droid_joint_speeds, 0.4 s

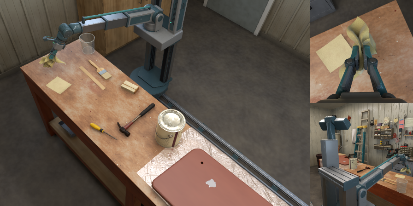R joints 4 102 176 176 -11 -68 -161, 964 -103 1057, 53 -21 -82, -37 -93 0, 7. Torso joints 591. Base. Camera 1575 1316 2383, -50 -38 -78, -69 72 9

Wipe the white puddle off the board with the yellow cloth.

[-0.04, 0.05, 0.001, 0.001, 0.02, -0.06, -0.02, 0.94, 0.000, 0.000, 0.000, 0.000]
